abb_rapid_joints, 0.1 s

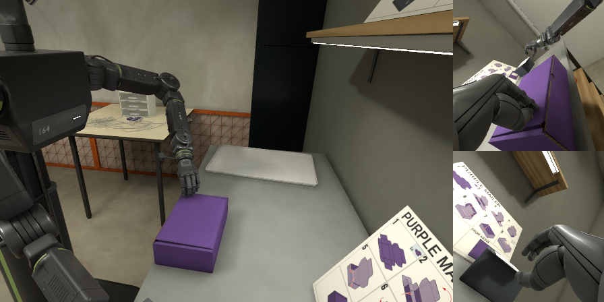R joints 14 -2 30 73 127 -18 -136, 624 -383 913, 84 -23 -50, 48 -13 87, 26, tips 12 20 104, 20 58 105, 5 59 105, -8 34 56, -18 33 50. L joints 69 58 -110 111 -9 0 71, 435 106 908, 18 -34 -92, -42 82 -39, 0, tips 12 -43 98, 20 -44 106, 3 -44 104, -11 -42 102, -23 -44 92. Torso joints 808. Base. Camera 687 -594 1392, -15 90 -40, 98 18 3
T_ROB_R: MoveAbsJ [14.2,-2.0,29.6,72.5,127.1,-18.2,-135.8], vmax, fine, tool0;
T_ROB_R: g_MoveTo 25.5;
T_ROB_R: Set_thumb [12.1,20.2,104.0];
T_ROB_R: Set_index [19.7,58.1,105.3];
T_ROB_R: Set_middle [5.1,58.6,105.1];
T_ROB_R: Set_ring [-8.3,33.7,55.6];
T_ROB_R: Set_little [-18.3,33.0,50.2];
T_ROB_L: MoveAbsJ [68.8,58.4,-110.4,111.4,-9.0,-0.1,70.9], vmax, fine, tool0;
T_ROB_L: g_MoveTo 0.0;
T_ROB_L: Set_thumb [11.8,-43.2,98.5];
T_ROB_L: Set_index [20.4,-44.2,106.2];
T_ROB_L: Set_middle [2.8,-44.4,104.2];
T_ROB_L: Set_ring [-10.6,-42.5,102.4];
T_ROB_L: Set_little [-23.5,-44.0,91.7];
Set_torso [808.0];
Set_base [0.0,0.0,0.0];

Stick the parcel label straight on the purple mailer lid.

T_ROB_R: MoveAbsJ [22.8,-0.7,34.5,58.1,130.4,-24.3,-144.9], vmax, fine, tool0;
T_ROB_R: g_MoveTo 25.7;
T_ROB_R: Set_thumb [12.2,20.0,104.1];
T_ROB_R: Set_index [19.7,58.3,105.4];
T_ROB_R: Set_middle [5.1,58.8,105.1];
T_ROB_R: Set_ring [-8.3,33.7,55.7];
T_ROB_R: Set_little [-18.2,33.0,50.3];
T_ROB_L: MoveAbsJ [67.7,57.6,-110.5,110.2,-9.2,-0.1,70.7], vmax, fine, tool0;
T_ROB_L: Set_thumb [9.9,-38.4,100.2];
T_ROB_L: Set_index [21.4,-43.2,106.2];
T_ROB_L: Set_middle [3.5,-44.0,105.5];
T_ROB_L: Set_little [-23.4,-44.0,91.8];
Set_base [0.0,0.2,0.0];
